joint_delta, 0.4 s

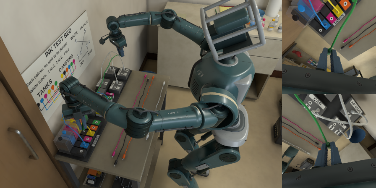R joints 110 16 -111 50 111 -99 -23, 584 -184 218, -10 -13 -99, 81 -59 0, 10. L joints 107 37 -104 57 97 -102 -40, 569 354 212, -9 13 -99, -85 -53 0, 10. Torso joints 359. Base. Camera 142 836 986, 22 -67 -71, -96 -28 -3

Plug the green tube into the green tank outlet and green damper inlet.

R478439549363508562571490 L480415562311532545526490 B500500500
